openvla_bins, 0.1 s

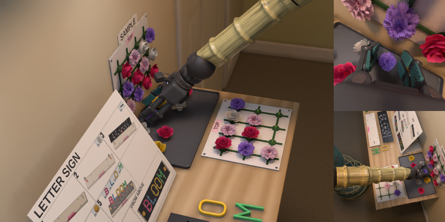R -53 -3 1496, -66 56 50, 8 -61 79, 59. Base. Camera 963, -5 -78 -62

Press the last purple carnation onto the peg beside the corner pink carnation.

128 128 128 128 128 128 134 128 128 128
